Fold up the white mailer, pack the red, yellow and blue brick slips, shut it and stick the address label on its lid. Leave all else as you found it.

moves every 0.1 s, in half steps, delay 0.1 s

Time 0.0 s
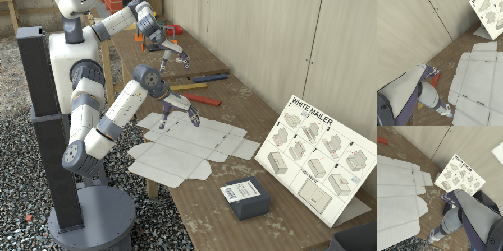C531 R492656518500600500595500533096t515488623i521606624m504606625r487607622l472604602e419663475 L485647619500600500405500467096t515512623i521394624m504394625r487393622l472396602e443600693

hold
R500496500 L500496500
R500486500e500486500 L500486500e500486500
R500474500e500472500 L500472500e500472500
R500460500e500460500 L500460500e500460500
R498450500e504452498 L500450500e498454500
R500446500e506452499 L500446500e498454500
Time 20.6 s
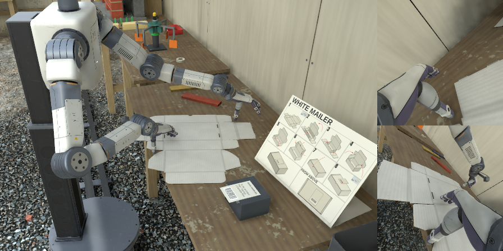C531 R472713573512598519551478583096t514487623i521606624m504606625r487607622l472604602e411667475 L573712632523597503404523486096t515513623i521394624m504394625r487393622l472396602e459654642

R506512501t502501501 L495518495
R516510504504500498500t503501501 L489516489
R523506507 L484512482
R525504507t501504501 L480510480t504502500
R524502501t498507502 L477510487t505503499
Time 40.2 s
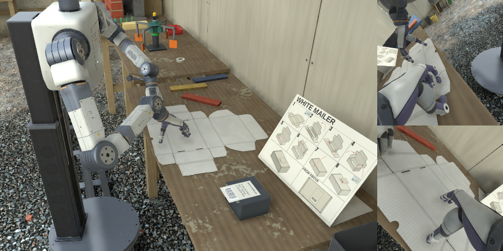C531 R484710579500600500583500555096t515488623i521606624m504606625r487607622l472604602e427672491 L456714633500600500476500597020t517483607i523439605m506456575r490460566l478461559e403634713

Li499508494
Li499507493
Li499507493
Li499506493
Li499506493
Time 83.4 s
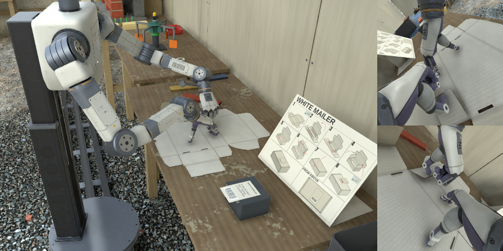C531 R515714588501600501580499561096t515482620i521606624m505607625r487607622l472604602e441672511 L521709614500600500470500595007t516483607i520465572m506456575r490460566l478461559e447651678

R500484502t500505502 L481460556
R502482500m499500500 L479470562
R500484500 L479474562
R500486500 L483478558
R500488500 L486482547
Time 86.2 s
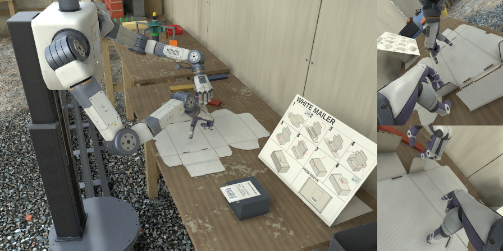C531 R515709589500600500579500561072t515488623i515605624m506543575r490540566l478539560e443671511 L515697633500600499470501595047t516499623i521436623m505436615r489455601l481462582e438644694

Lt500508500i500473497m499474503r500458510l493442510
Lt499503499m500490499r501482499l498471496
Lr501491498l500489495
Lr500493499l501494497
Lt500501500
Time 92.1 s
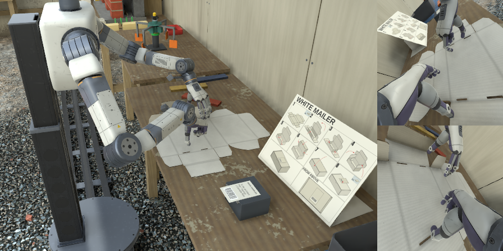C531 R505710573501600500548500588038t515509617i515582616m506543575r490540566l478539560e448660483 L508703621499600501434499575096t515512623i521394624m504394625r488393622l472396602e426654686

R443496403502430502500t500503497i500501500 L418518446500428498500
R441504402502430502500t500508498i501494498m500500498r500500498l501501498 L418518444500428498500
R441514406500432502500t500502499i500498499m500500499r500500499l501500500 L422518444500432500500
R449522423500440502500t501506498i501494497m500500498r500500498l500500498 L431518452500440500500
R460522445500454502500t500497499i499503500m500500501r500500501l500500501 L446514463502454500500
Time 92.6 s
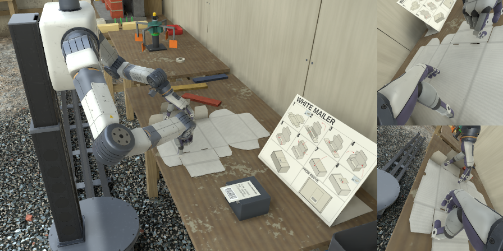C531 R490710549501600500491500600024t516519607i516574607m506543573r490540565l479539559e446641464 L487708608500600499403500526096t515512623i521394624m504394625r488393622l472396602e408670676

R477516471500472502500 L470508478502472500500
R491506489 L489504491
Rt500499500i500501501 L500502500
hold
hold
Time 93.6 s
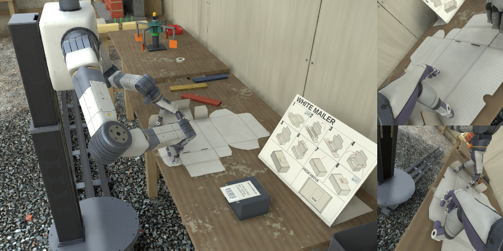C531 R485713542500600500469500595025t516517607i520570609m506543574r490540566l479539560e445639462 L480710603500600500400500504096t515512623i521394624m504394625r488393622l472396602e402676666

Ri501491495
Ri500491494
Ri500492494
Ri499492493
Ri499493493
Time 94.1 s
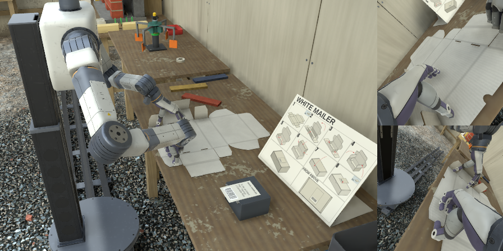C531 R485713542500600500469500595017t516517607i522555600m506543574r490540566l479539560e445639462 L480710603500600500400500504096t515512623i521394624m504394625r488393622l472396602e402676666

Ri499493493
Ri499494493
Ri499495492
R500508498i500495492 L500508500
R500522496i500496492 L500522498
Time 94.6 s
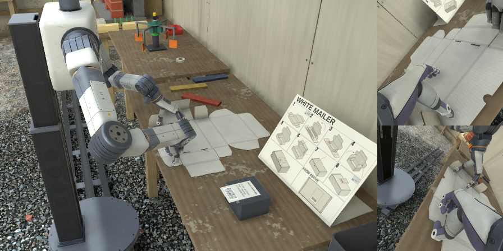C531 R485713542500600500469500595012t516517607i521544588m506543574r490540566l479539560e445639462 L480710603500600500400500504096t515512623i521394624m504394625r488393622l472396602e402676666

R501532492i500496492 L498532498
R501536492i499497493 L498536496
R501528494i499497494 L500530498
R500516500i499496495 L498520498500500502500m500498501
R499510506i500497496 L498518500
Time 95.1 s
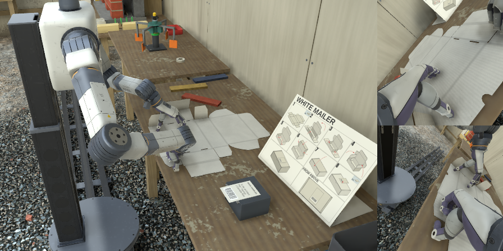C531 R485719541500600500469500595009t516517606i520538576m506543574r490540566l479539560e445641464 L480714602502600500400502504096t515513623i521394624m503395624r488393622l472396602e400676666

R496508514 Lm501498502
R493508521
R491508525 Lm502497501
R493506523 Lm502496501
hold
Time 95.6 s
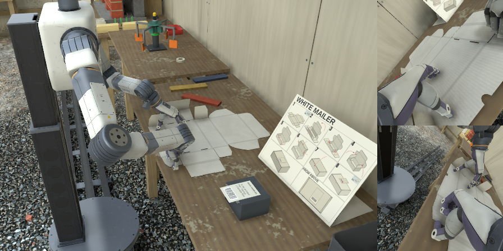C531 R484719543501600500470501595007t516517606i520535572m506543574r490540566l479539560e445643465 L480714602503600500400503503096t515513623i521394624m503395625r488393622l472396602e400677666

R494502513
R494492515 Lt502499500m503496501
R494480515 Lm503496501
R498470516 Lm503496501
R498462518 Lt504499501
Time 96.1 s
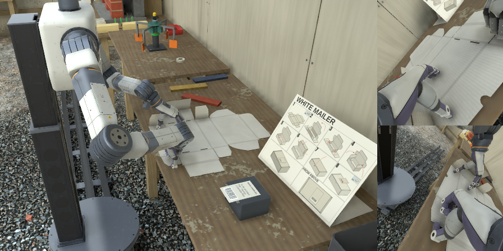C531 R483718545500600499469501595011t517514608i520535572m506543574r490540566l479539560e445643465 L481714602503600500400503503096t513513622i521394624m503394625r488393622l472396602e400677666

R495456524
R492452533 Lt504499501m504497500
R487452545
R483458556 Lt505499500
R478468568 Lt506499500
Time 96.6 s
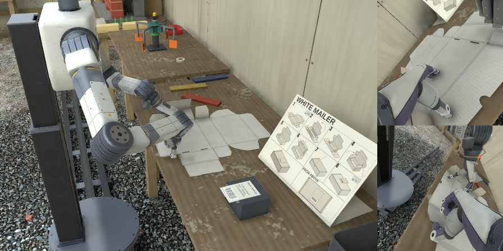C531 R482707549501600499470501595012t518513608i520535572m506543574r490540566l479539560e447640464 L481715602503600501400503503096t513512623i521394624m505391625r488393622l472396602e400677666

R477484576 Lm502501501
R475504578 Lm501502501
R477526572 Lt505499501m500503502
R481542562 Lm500504502
R486552551 Lt505499500m499504502
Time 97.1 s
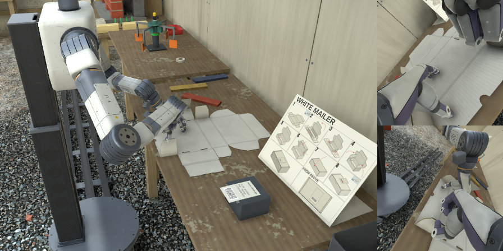C531 R476702566501600500469501595005t516520606i520535572m506543574r490540566l479539560e451648472 L480715603503600500400503504096t515512623i521394624m506390625r488393622l472396602e400677666

R487556541 Lt505498500m499505501
R490550531
R493548521 Lt504497501m500505502
R499536512 Lt504496501m500506502
R502518504 Lt503496501
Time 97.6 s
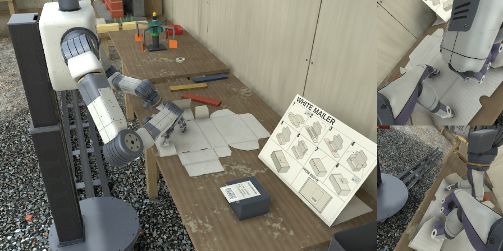C531 R473714576500600500469500595008t516517607i520535572m506543574r490540566l479539560e450657481 L481715602503600500400503504096t517513622i521394624m505391625r488393622l472396602e400677666

Lt502496501m500507502
R502504500 Lt501496501m500508502
hold
Lm500509502
Lt500497500
Lm500510502
Lm500511502
hold
Lt500497501m501511502
Lt499497501m501512502
hold
Lm501512502
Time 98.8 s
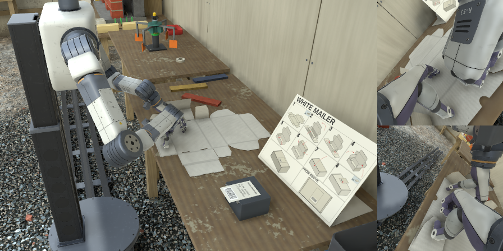C531 R473716576500600500470500595007t516517606i520535572m506543574r490540566l479539560e450658481 L481714602503600500400503504096t517512622i521394624m504392625r488393622l472396602e400677666

Lt498496501
Lm501513503
hold
Lt498495501
hold
Lt497496500m501514502
hold
hold
Lm501514502
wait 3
Lm501510502
Lm501508502
Lm501507502
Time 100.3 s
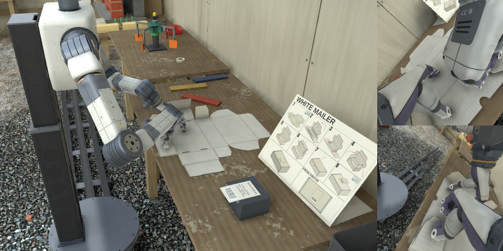C531 R473716576500600500469500595007t516517606i520535572m506543574r490540566l479539560e450658481 L481714602503600500400503503096t515510622i521394624m504398625r488393622l472396602e400677665

Lm501506502
Lm501505502
Lm501504502
Lt499498501m501503502
hold
Lm501502501
Lt500499500m501501501
Lm501500501
Lm501500501
Lm501499501
Lm501498501
hold
Lm501497501
Lm501496501
hold
Lm501495500
Lt501500500
Lm501494500
Lt501500500m501494500
hold
Lm501493500
hold
Lm501492499
hold
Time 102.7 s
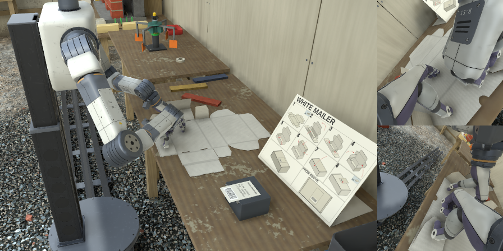C531 R473716576500600500469500595008t516517607i520535572m506543574r490540566l479539560e450658481 L480714602503600500400503504096t515508623i521394624m504396626r488393622l472396602e400677666

hold
Lt502500500
hold
Lm500499501
Lm500500501
Lm500501501
hold
Lm500502501
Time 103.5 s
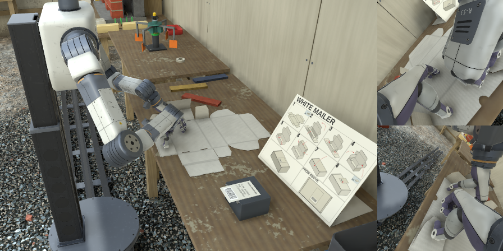C531 R473716576500600500470500595008t516517606i520535572m506543574r490540566l479539560e450658481 L481714602502600500400502504096t515509622i521394624m504390625r488393622l472396602e400677665

Lm499503501
Lm499504502
Lt503500501
Lm499505502
hold
Lm499506501
hold
Lt503499500m499506501
Lm499507502
R502490498 L496516504
R505474495 L496512504m499508502
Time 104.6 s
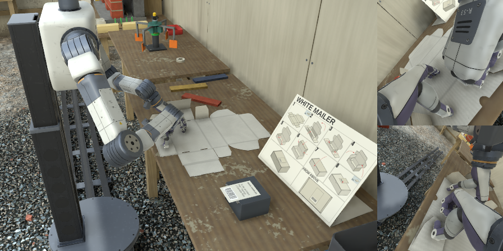C531 R473716576500600500470500595007t516517606i520535572m506543574r490540566l479539560e450658481 L481714602502600500400502504096t515509623i521394624m504391625r488393622l472396602e400676666

R508454483 L496506504
R511444471 L496500502m499509502
R515444456 L496494502m499509502
R519454444 L496490500t498503500
R522464436 L498486500
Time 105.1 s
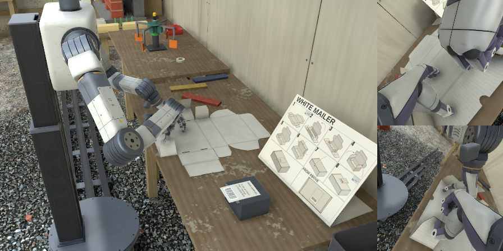C531 R475707572500600500469500595008t516517607i520535572m506543574r490540566l479539560e451652476 L480714602501600500400501504096t518508623i521394624m504395626r488393622l472396602e400677666

R524470432 L502482498t498503500m500497499
R528480431 L509484493500510500500m500494499
R532490431 L520488482500522500500
R540508434 L538494464500542502500m501497499
R548522437 L557498446502558502500
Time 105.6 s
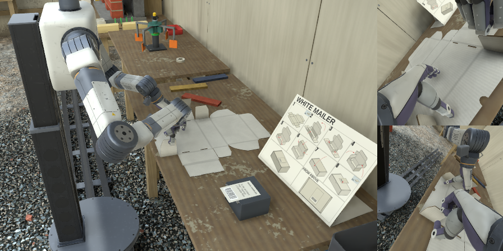C531 R481699555500600500469500595008t516517607i520535572m506543574r490540566l479539560e449640465 L482710601500600500401500510096t516512623i521394624m503395626r488393622l472396602e403676666

R554532438500502500500 L568500436500570500500
R556534438 L568500434500574500500
R553532440 L566500433500574502500
R551532440 L568498434500574502500
R551532440500502500500 L570500434498574500500
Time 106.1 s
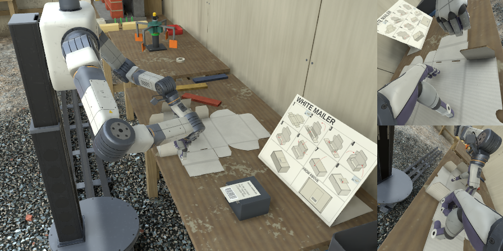C531 R492705541500600500470500595008t516517607i520535572m506543574r490540566l479539560e448637462 L495710587499600501418499557096t516512623i521394624m504394625r488393622l472396602e426667664

R553532440 L568500436498572500500
R547528447 L559500443498562500500
R537522458 L548498453500550500500e562450433
R521512476498500500500 L527500473500530500500e539464458
R509504491 L511498489
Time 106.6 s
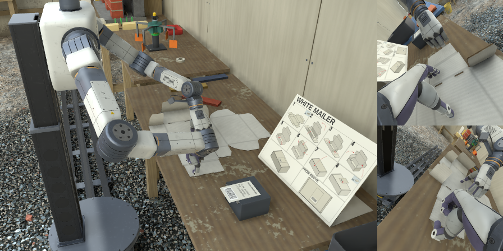C531 R505713525500600501471499596008t516517607i520535572m506543574r490540566l479539560e450639465 L511710571499600502466498594096t516512623i521394624m504394625r488393622l472396602e447653649

hold
hold
hold
R500528500 L500516500e502496500
R500550502 L500530500500502500500e506492499
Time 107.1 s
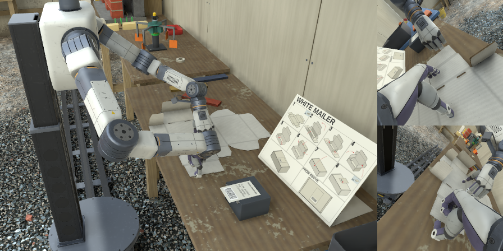C531 R506713524500600500471500596008t516517607i520535572m506543574r490540566l479539560e450639465 L513710570499600502471498596096t516512623i521394624m504394625r488393622l472396602e449651647

R498546504 L500540502e508492497
R499518506 L500536502e506492497
R495508511 L500528502e504496496
R494508519 Lm499499501e501500494
R495508522
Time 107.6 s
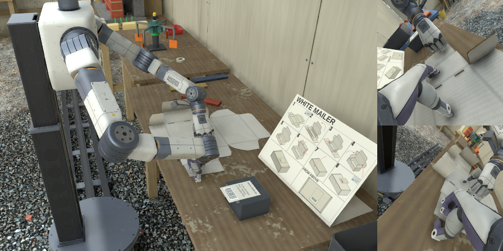C531 R506719525500600500471501596007t516517606i520535572m506543574r490540566l479539560e451643468 L513714569501600500472500596096t516512623i521394624m504395624r488393622l472396602e451649648

R495508524 Lt499500500m499498502
R496508518 Lm499497502
R496506514
R497498512 Lm498496502
R497488512 Lt499499500m498495502
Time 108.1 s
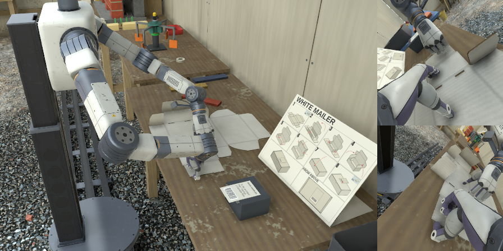C531 R505719528501600499472501596010t516514607i520535572m506543574r490540566l479539560e451643468 L513714569502600498472502596096t515513623i521394624m505396625r488393622l472396602e451649648

R499476512 Lm498494502
R498468514 Lm498493501
R498464518 Lt501499501
R498460520 Lt501500500m498492500
R497458524 Lm498491500
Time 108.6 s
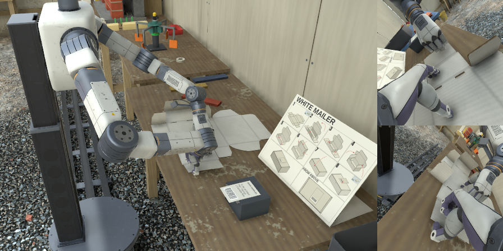C531 R504714530500600499471501596011t517514608i520535572m506543574r490540566l479539560e450641466 L513714569502600498472502596096t514512623i521394624m505397626r488393622l472396602e451649648

R497462528
R497476522 Lm497490500
Lm497490500
hold
Lm497489499
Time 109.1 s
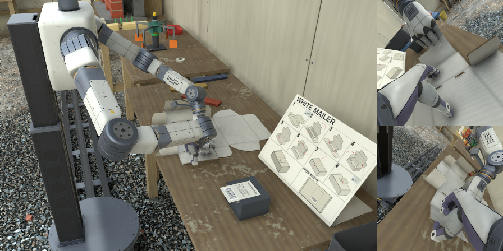C531 R503706534501600499471501596010t517514608i520535572m506543574r490540566l479539560e451638465 L513714570502600498472502596096t515512623i521394624m504396626r488393622l472396602e451649648

hold
hold
Lm499497500
Lm500499501
Lm500502501
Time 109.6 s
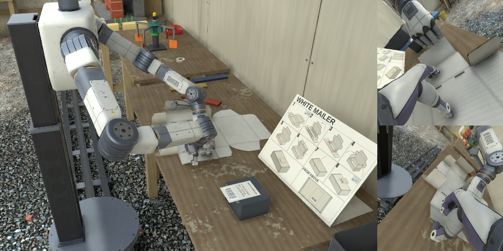C531 R503706534500600499471501596010t517515607i520535572m506543574r490540566l479539560e451639465 L513715569501600498472502596096t515513622i521394624m502386624r488393622l472396602e451649648

Lm501504502
Lt501498500m501505502
Lm501506502
Lt501499500m501508502
Lt502501500m501509503
Lt500502499m502510503
